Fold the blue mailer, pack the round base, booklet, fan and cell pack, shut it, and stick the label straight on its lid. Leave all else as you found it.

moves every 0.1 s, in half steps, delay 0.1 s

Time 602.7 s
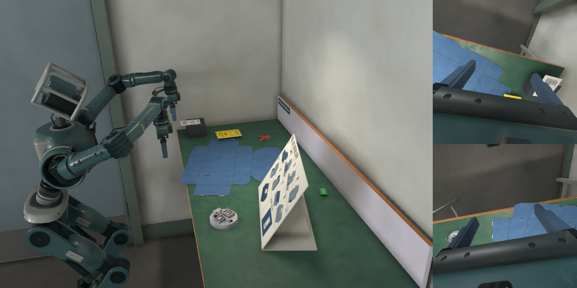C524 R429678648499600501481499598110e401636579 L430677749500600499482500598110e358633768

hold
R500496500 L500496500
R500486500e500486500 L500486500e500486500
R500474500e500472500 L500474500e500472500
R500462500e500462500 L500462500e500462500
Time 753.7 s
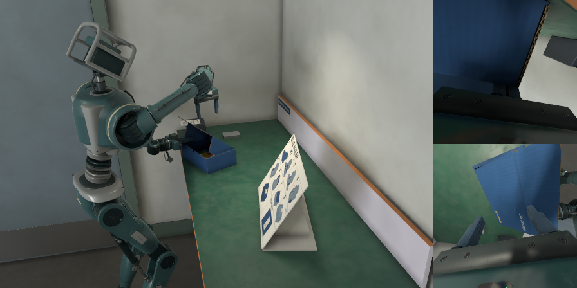C524 R475662715501600506412504452085e474600634 L453703737584505554446501584002e362673761

R475506529493494501500
hold
hold
R503502500500500500500
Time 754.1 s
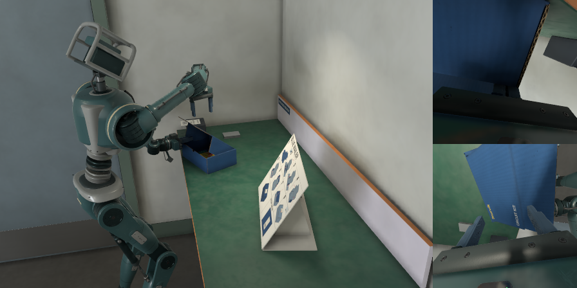C524 R470663721500600500414500448085e469603646 L453703737584505553446501584002e362673761

hold
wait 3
R503500500
R504500499
hold
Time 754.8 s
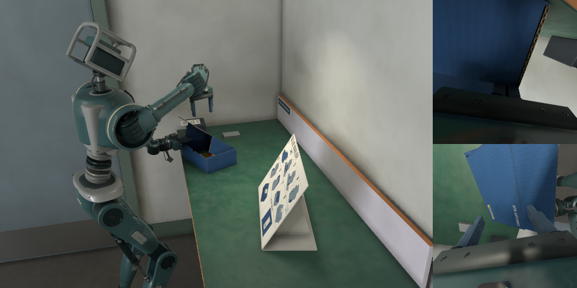C524 R470663721500600500414500448085e469603646 L453703737584505553446501584002e362673761

hold
hold
R472530485500500500497e506494489
R446556472501498499508e512494480
R455552476504498496500
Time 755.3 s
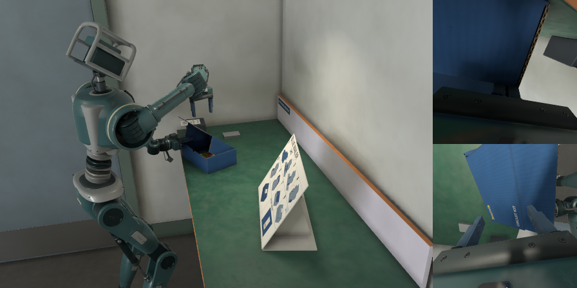C524 R468666720500600500414500448085e469603645 L453703737584505553446501584002e362673761

R479536490506500492515
R492532497506500489500 L501510499
R496536498506498489500
R499536501507498487500
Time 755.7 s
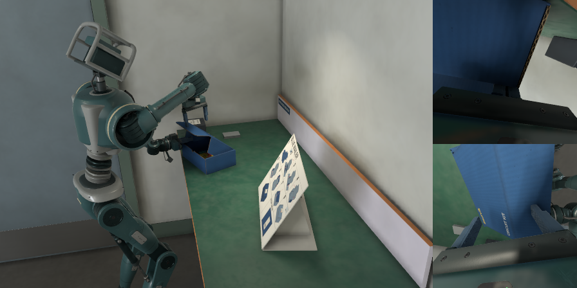C524 R462674716506600504415507448098e471602642 L453703736585505552448501585002e362672761

R501534501507500487491
R503530503507500487500
R508528506509500486486e493492504
R508526506509500486500
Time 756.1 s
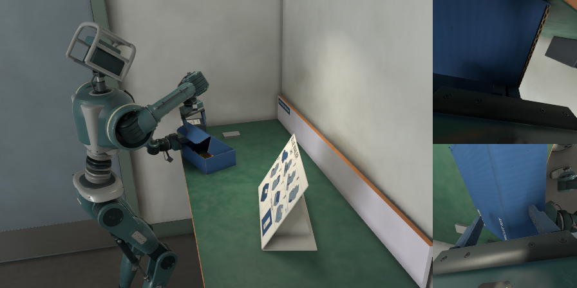C524 R462680716514599509416517448090e471602642 L453703736585505552448501585002e362672762

R511522506509500486484
R508522506507500487500
R513520507507500487475
R513520507506500492500
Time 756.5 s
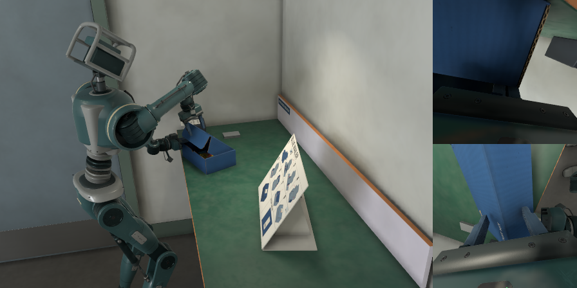C524 R462685716523596514418527450065e469601643 L453703736585505552448501585002e362672762

R514520509
hold
R507514504 L501508499498500504510
L501504499
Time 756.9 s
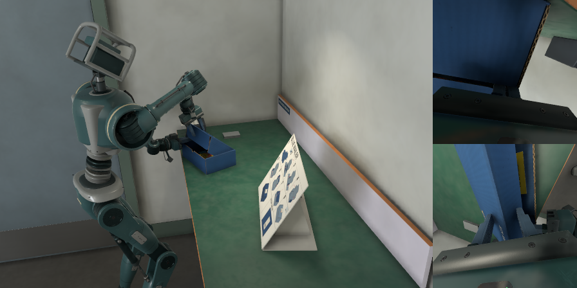C524 R464687717526595517419531451046e469602644 L453703736585505552448501585002e362672762

L494500500
L464498488
R504506502 L433494473501500501500e469502505
R500512500504500493500 L415484487e450488514
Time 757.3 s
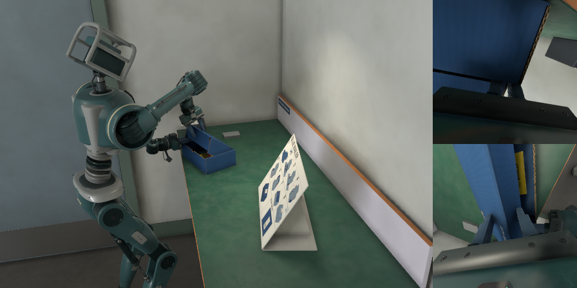C524 R464688718526595517419531450046e469602644 L451702735585507552448501586012e360673762

R496522498509500486500 L416472516e433470525
R494526497509500483500 L416468530e421458528
R494526497509498483500 L420468529e422456522
R496526498510498482500 L451480519
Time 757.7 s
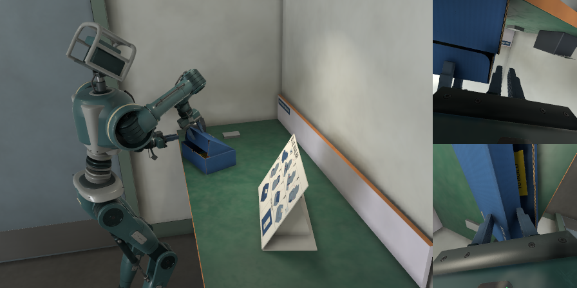C524 R463691717534592521422540453046e467601646 L432697735586507551449500586012e347667766

R496528498510500482500 L483494508
R497528500509500483500
R496526498507500487512e501526513
R490518496497500503500e514524498
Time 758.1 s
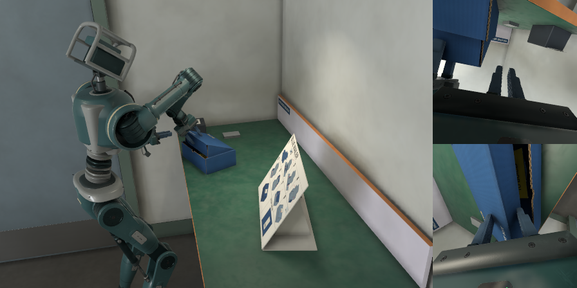C524 R461696716545585528428553456046e464601650 L426695738586507551449500586012e340663768

R483510488487500521520
R483504488481500529500
R482508490481500529500
R487508493487498521500
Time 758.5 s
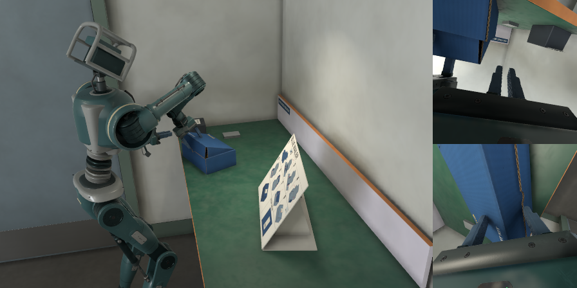C524 R458699714536590522423543453071e467605648 L426695738585507551448500586012e340664768

hold
L500500500
hold
R497504500499500501505
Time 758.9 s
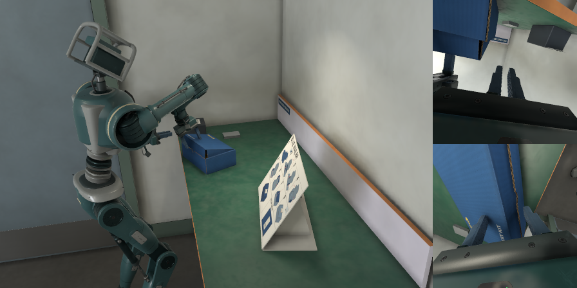C524 R457699713528594517420533450071e469607647 L426695738585507552448500586012e340664768

R494510497494500511500
R489516494487500521508
R490520493482500525500
R492520494484500526504
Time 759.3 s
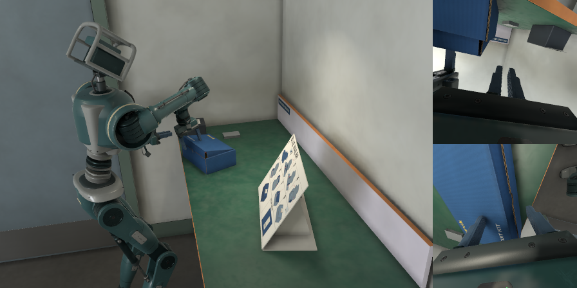C524 R455701712518598512417522449081e471609646 L426695738585507551448500586012e340664768

R492520494484500526500
R494518494484500524500
R497516497490500515500
R500512500
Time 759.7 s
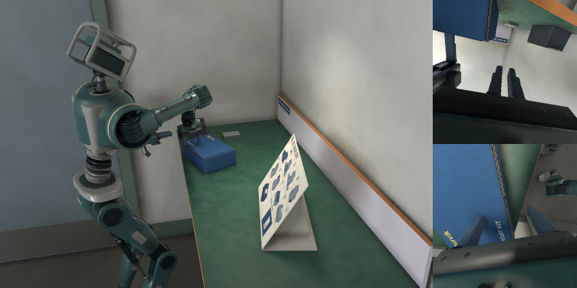C524 R454705711501600501415501447085e473617646 L426695738585507551448500586012e340664768

R500508500
hold
hold
R500502500
R500476500e497480497
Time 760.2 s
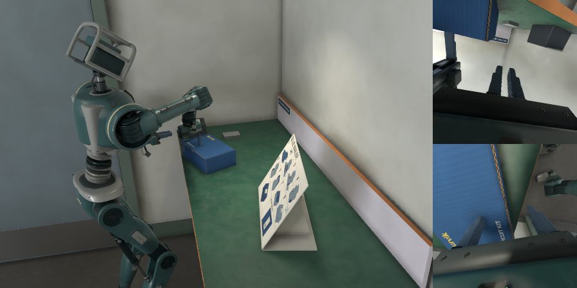C524 R454705711500600501415501447085e474619646 L426695738585507552448500586012e340664768

R500452500
R500458500
hold
hold
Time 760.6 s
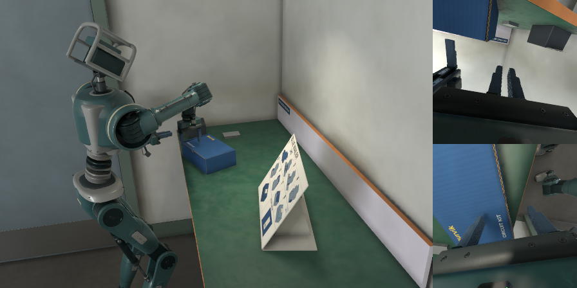C524 R453698711500600500415500447085e473614644 L426695738585507552448500586012e340664768

R501500501
R502500493 L500500503501500501516
R511500459 L499500520513502507500
R520500423 L502500540525504515500
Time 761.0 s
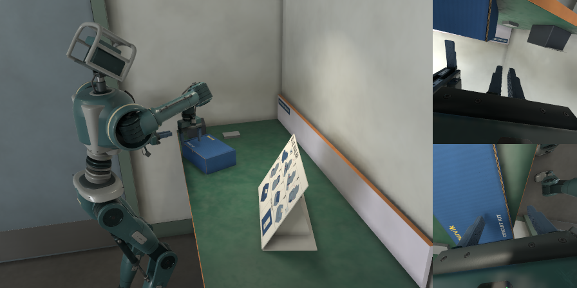C524 R454698711500600500415500447085e474614644 L426695738585507552448499586016e340664768

R525498404e533474422 L502500548531506518500
R525500402e529474417 L502500548532506516500
R524500403e525480416 L502500548532506516500
R524500400e522486410 L502500548531506518500
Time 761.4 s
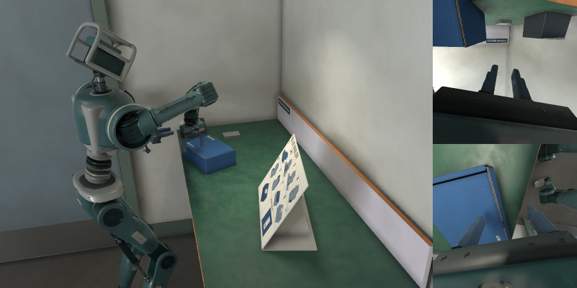C524 R459698692500600501415500447085e480610628 L426695747587506549453476585028e335657770

R525500402e517488407 L502500548531506518500
R524500403e512498406 L502500548531506518500
R524500403e511518393 L502500548531506518500
R524500409e507530391 L500500550531506518500
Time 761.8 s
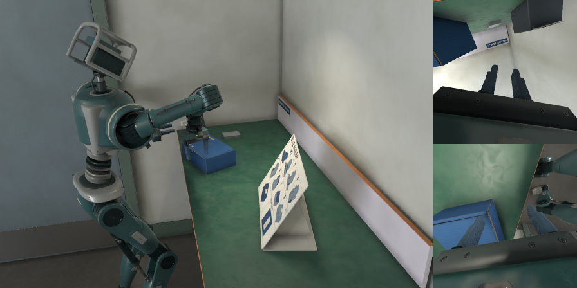C524 R464698671500600501415500447085e484607608 L427695757588506547462451579028e330650771

R514502442e503528428 L502500548531506518500
R505500479e501510475 L502500548532506516500
L500502550532506516500
L500500550531506518500
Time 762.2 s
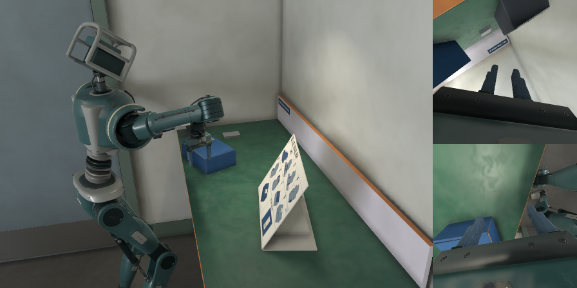C524 R467698658500600501415500447085e485612592 L427695768590507544473430566028e326645771

L502498548531506518500
L502498548531506518500
L502500548531506518500
L502500548529506516500
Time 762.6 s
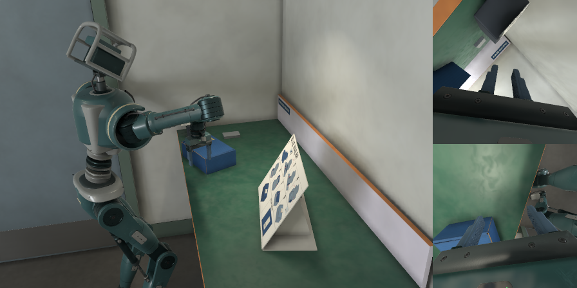C524 R467698658500600500415500447085e485612592 L428695778591508541486414548028e322642771

L502500548531506518500
L502500548532506516500
L502500548532506516500
L502500548531506518500
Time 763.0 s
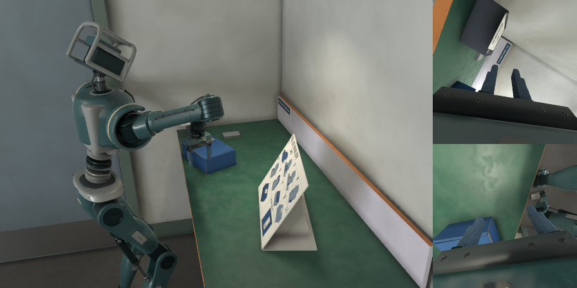C524 R467698658500600500415500447085e485612592 L428695789591510539499404527028e321640770

L502500548531506518500
L502500545529506516500
L502500528518504510500
L501500510
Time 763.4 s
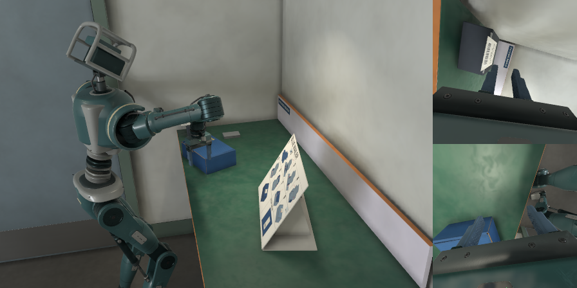C524 R467698659500600500415500447085e485612592 L429695799592513538512401504028e321640771

hold
hold
hold
L500538500502498490500e532520508
L503572500503498480500e565542513
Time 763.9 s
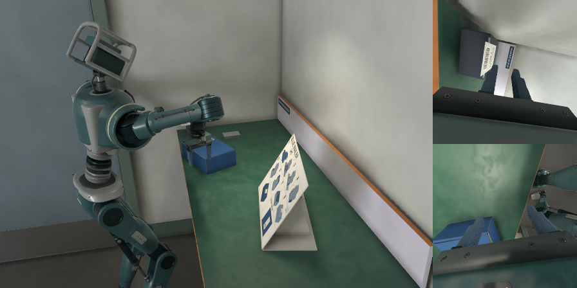C524 R467698659500600500415500447085e485612592 L429695800592513537514401502028e322639771

L520568503502498482500
L535538511502498487500
L535514514502500493500
L528506512500500497500
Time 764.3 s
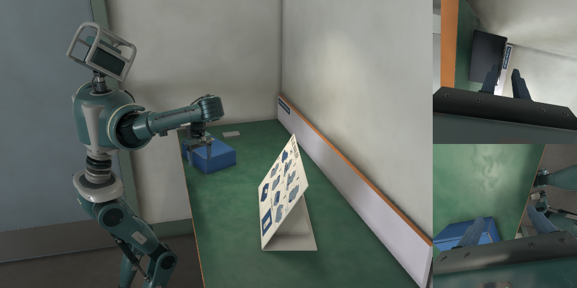C524 R467698659500600500415500447085e485612592 L433707801592502539502400500028e335648772

L515502507
L506502503
L500500500500500500500
hold
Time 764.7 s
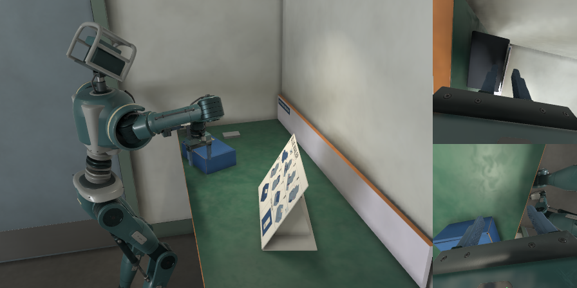C524 R467698659500600500415500447085e485612592 L436708803592500539500400500028e339650773

hold
L500500500500500500472
hold
hold
hold
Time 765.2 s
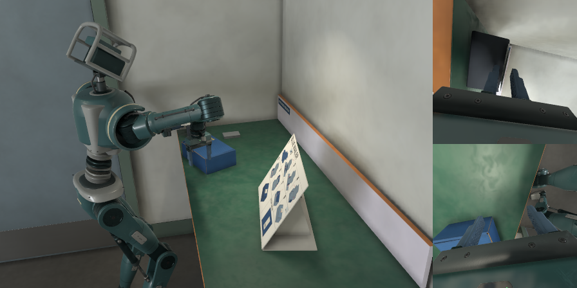C524 R467698659500600500415500447085e485612592 L436708803592500539500400500018e339650773

hold
hold
L499498499
L490482496500500503500
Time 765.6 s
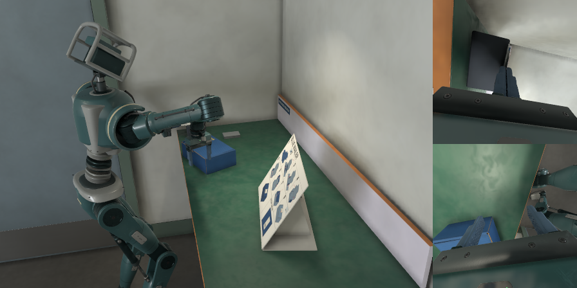C524 R467698659500600500415500447085e485612592 L436708803592500539500400500000e339650773

L479466492500500506500
L475454491
L482452492500500500500
L487452495502500496500
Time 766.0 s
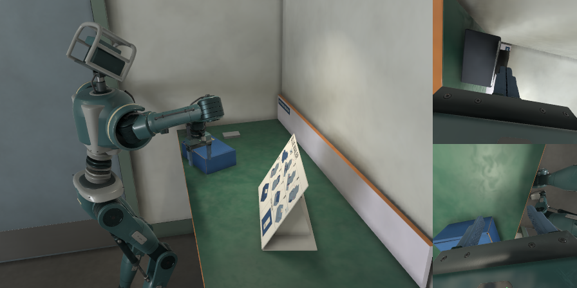C524 R467698658500600500415500447085e485612592 L433702802592503539503400500000e332645772

L489454494502500496500
L493472496
L497490500500500497500
hold
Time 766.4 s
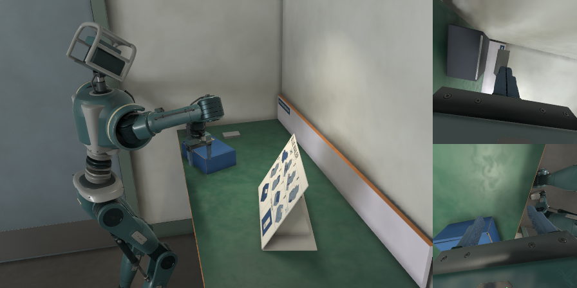C524 R467698658500600500415500447085e485612592 L431693800592501539501400500000e325642772

hold
L524494461
L546486423e525504506
L558482407500498500500e539504509
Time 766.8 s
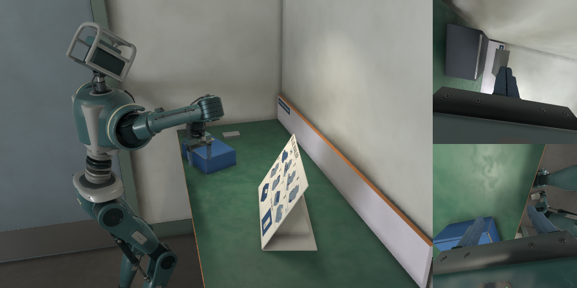C524 R467698659500600500415500447085e485612592 L432692798592500539500400500000e326642772

L555484409
L553486408500498500500
L553484408
L555484409500498500500e569518503
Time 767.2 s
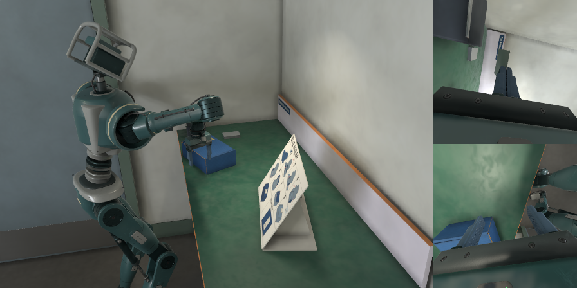C524 R467698659500600500415500447085e485612592 L444689778591500540500400500000e336645773

L555484409
L556484408
L555484407500498500500
L555484407e592526481
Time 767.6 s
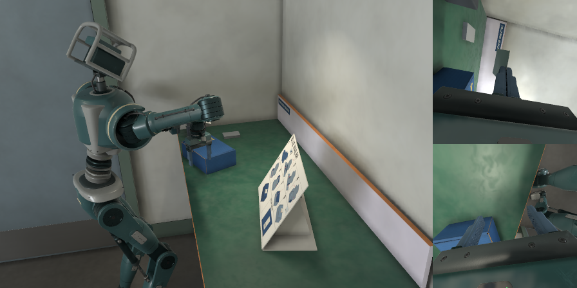C524 R467698659500600500415500447085e485612592 L456685758591500541500400500000e351650773

L553484408e594522474
L555482409500498500500e593522467
L553484408e592526457
L555484407e590524450
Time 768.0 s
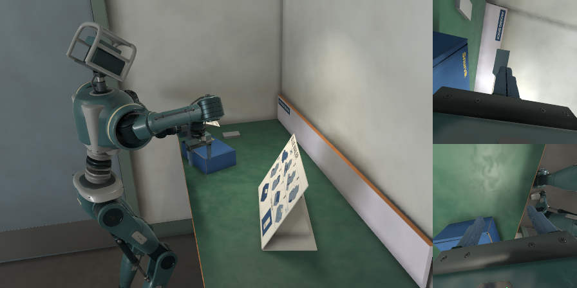C524 R467698659500600500415500447085e485612592 L467682738590500543500400500000e371655767

L549484415e581520448
L530490447
L510496482
L500500500500500500500
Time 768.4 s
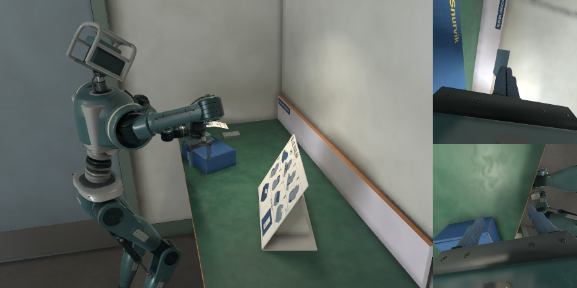C524 R467698658500600500415500447085e485612593 L477679721590500543500400500000e387659758

hold
L500500500 B500499501
B496496509
B490489525
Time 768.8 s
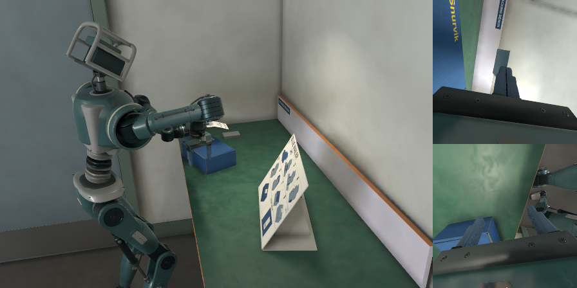C524 R467698659500600500415500447085e485612592 L477679721590500543500400500000e387659758

B483481542
B477475555
B474471564
B473470567
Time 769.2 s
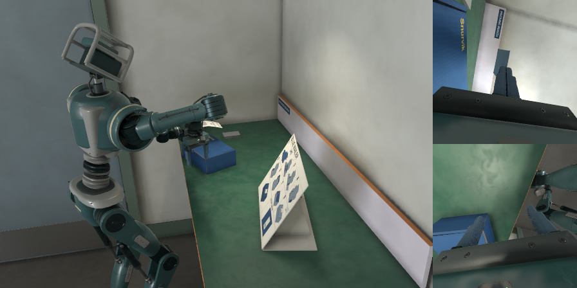C524 R463698660500600500421500438085e489612596 L466679724585500553500400500000e373659750

B475471563
B479476553
B484482540
B491490523
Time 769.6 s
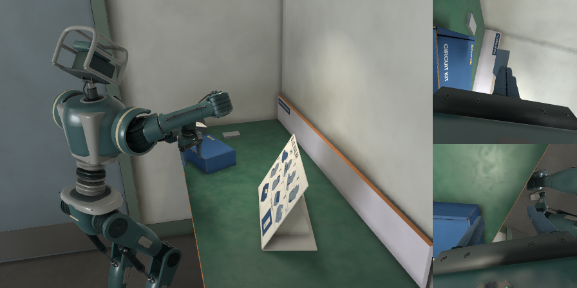C524 R457698661500600500434500425085e494612603 L448679724574500568500400500000e351659733

hold
hold
hold
hold
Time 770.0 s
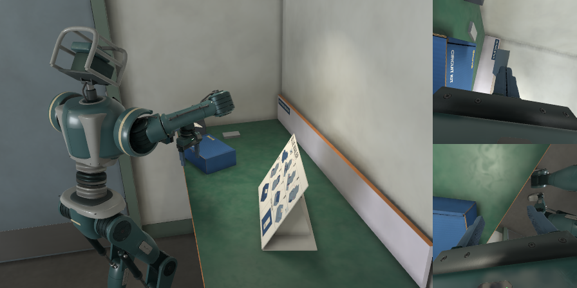C524 R456698661500600500437500422085e495612605 L444679724571500571500400500000e347659728

hold
hold
hold
R522488537500508500460
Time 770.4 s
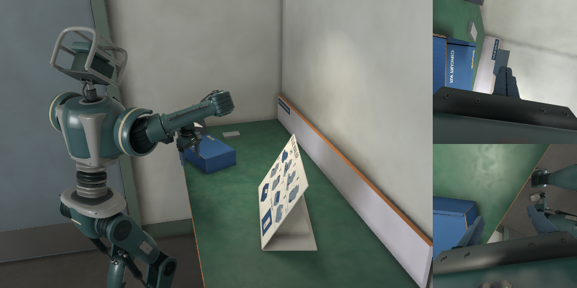C524 R456698661500600500437500422085e494612605 L444679724571500571500400500000e347659729

R543478572500516500460 L504504496
R553474588500520500461 L532520478
R553474588500522500500e483494549 L561538456
R553472588500520500500 L575546440
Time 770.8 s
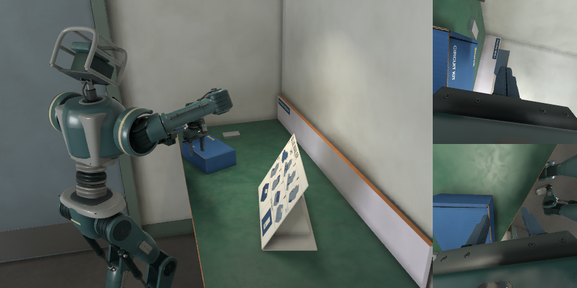C524 R464694676500600500429500430057e493612610 L449682721571500571500400500000e350661727

R554472589500520497500 L575548440e581534443
R550474588500520497500 L575548442500502500500e575528440
R551472589501520499500 L571544444
R553472588500520500500 L543528464
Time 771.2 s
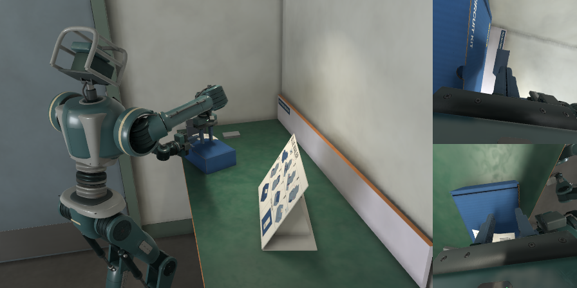C524 R475688695500600500419500441040e489612622 L465692708571500570500400500000e367669715

R549474580500520500500 L516510488
R528484550501512499500
R511494520
hold
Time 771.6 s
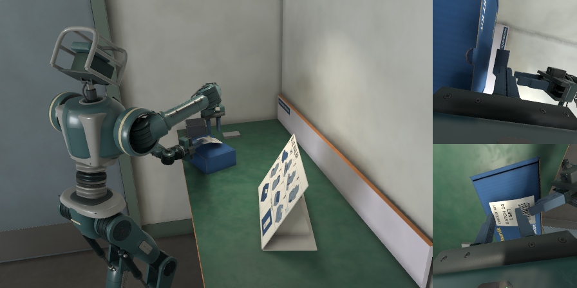C524 R483683708499600500413499451040e482615634 L468694705571500570500400500000e372671709

hold
hold
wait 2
L499500501
hold
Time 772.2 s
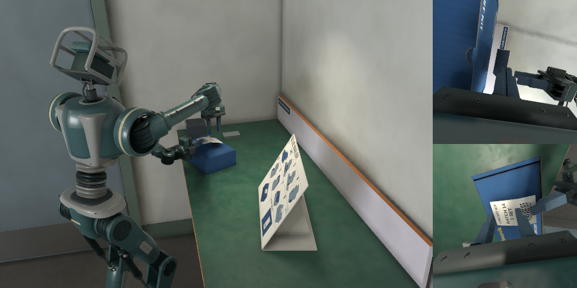C524 R483683708500600500413500450040e482615634 L469694705571500570500400500000e372671709

hold
hold
R500526517500500500460e487510521 L499510501497500506500
R501554535 L497522503494500511500
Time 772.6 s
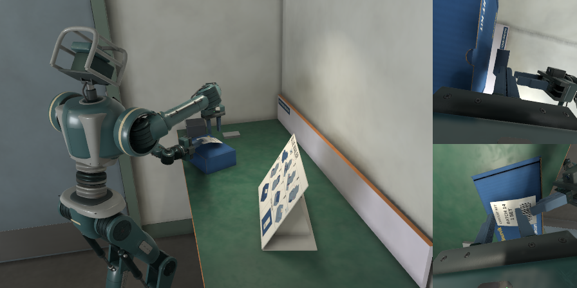C524 R483683709500600500413500451040e482615634 L468694705571501570501400500000e372671710

R502568542 L497528506493500513500
R502562540 L498526504493500513500
R501536524 L500524500493500513500
R500514508 L499524499493500513500
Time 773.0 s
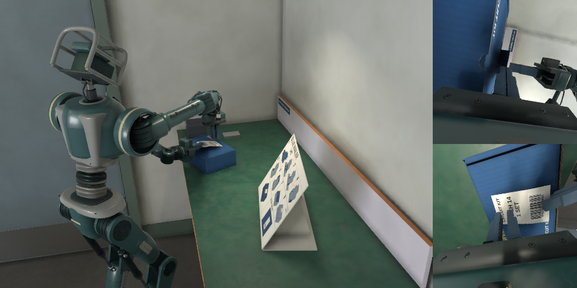C524 R484697717500600500413499451006e476624643 L468700706571511570510401506000e371672710

R501510499 L499514499494500508500
R500520497
R500526500
R501526501 L501500501
